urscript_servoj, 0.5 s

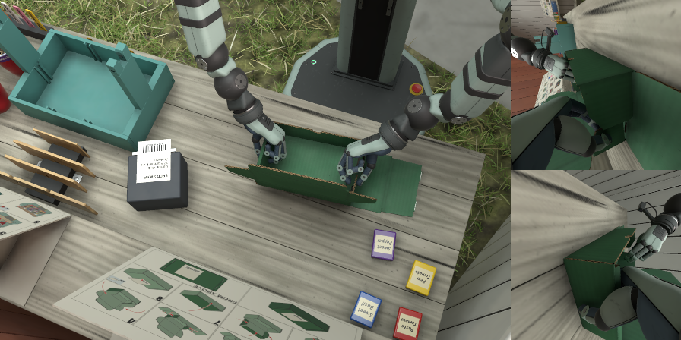R joints 116 15 13 103 -21 3 -117, 525 -96 27, 53 -2 -85, -11 99 -9, 13, tips 15 26 104, 19 52 103, 4 51 102, -10 42 54. L joints 114 18 7 114 -40 32 -128, 522 107 48, 72 5 -69, -13 99 -5, 10, tips 14 -28 105, 19 -51 105, 8 -51 105, -8 -36 49. Torso joints 675. Base. Camera 920 149 1111, -30 -22 -93, -36 93 -10
servoj([2.0214, 0.2647, 0.2296, 1.7935, -0.3681, 0.0566, -2.0465]) # right
rq_move(214) # right
set_thumb([0.015, 0.026, 0.104]) # right
set_index([0.019, 0.052, 0.103]) # right
set_middle([0.004, 0.051, 0.102]) # right
set_ring([-0.010, 0.042, 0.054]) # right
servoj([1.9818, 0.3074, 0.1306, 1.9982, -0.6973, 0.5565, -2.2346]) # left
rq_move(223) # left
set_thumb([0.014, -0.028, 0.105]) # left
set_index([0.019, -0.051, 0.105]) # left
set_middle([0.008, -0.051, 0.105]) # left
set_ring([-0.008, -0.036, 0.049]) # left
set_torso([0.675])
set_base([0.000, 0.000, 0.0000])

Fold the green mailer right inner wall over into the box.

servoj([2.0115, 0.1711, 0.2557, 1.5491, -0.2582, -0.4154, -1.8095]) # right
rq_move(255) # right
set_thumb([0.014, 0.037, 0.101]) # right
set_index([0.019, 0.051, 0.104]) # right
set_middle([0.005, 0.051, 0.104]) # right
set_ring([-0.009, 0.035, 0.054]) # right
servoj([2.3002, 0.5408, -0.0543, 2.0967, -0.6976, 0.1412, -1.9625]) # left
rq_move(119) # left
set_thumb([0.012, -0.011, 0.104]) # left
set_index([0.020, -0.068, 0.105]) # left
set_middle([0.005, -0.068, 0.105]) # left
set_ring([-0.008, -0.034, 0.054]) # left
